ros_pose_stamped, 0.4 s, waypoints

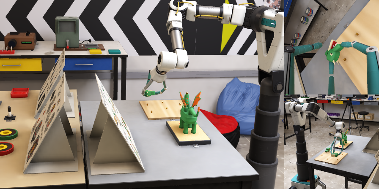R 541 -284 89, 4 -70 -71, -4 71 -71, 60, tips 0 -36 199, 32 18 200, -33 18 200. Base. Camera 1201 1723 709, -28 -91 -29, -96 29 3
pose: {position: {x: 0.5408, y: -0.2845, z: 0.0887}, orientation: {x: -0.027, y: 0.924, z: -0.382, w: 0.012}}
gripper: {position: 0.0604}
thumb: {thumb_x: 0.0000, thumb_y: -0.0358, thumb_z: 0.1993}
index: {index_x: 0.0324, index_y: 0.0177, index_z: 0.2000}
middle: {middle_x: -0.0325, middle_y: 0.0180, middle_z: 0.1996}
base: {forward: 0.0000, left: 0.0000, turn_left: 0.000}

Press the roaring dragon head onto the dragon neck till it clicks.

pose: {position: {x: 0.5413, y: -0.2868, z: 0.0876}, orientation: {x: -0.027, y: 0.924, z: -0.381, w: 0.012}}
gripper: {position: 0.0453}
thumb: {thumb_x: 0.0000, thumb_y: -0.0353, thumb_z: 0.1997}
index: {index_x: 0.0204, index_y: 0.0167, index_z: 0.1980}
middle: {middle_x: -0.0204, middle_y: 0.0160, middle_z: 0.1986}
base: {forward: 0.0311, left: -0.0477, turn_left: 0.215}
